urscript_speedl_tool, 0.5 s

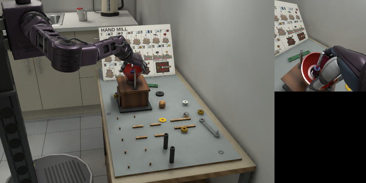R -22 473 1124, -16 90 40, 93 0 36, 81, tips 13 -14 102, 18 92 103, 4 90 105, -10 86 102, -23 84 88. Base. Camera 656, 0 46 89, 100 0 0

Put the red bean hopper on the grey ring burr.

speedl(in_tool([-0.001, 0.000, 0.006, 0.01, -0.11, 0.01]), a=5)
rq_move(11)
set_thumb([0.000, 0.000, 0.000])
set_index([0.000, 0.000, 0.000])
set_middle([0.000, 0.000, 0.000])
set_ring([0.000, 0.000, 0.000])
set_little([0.000, 0.000, 0.000])
set_base([0.000, 0.000, 0.000])
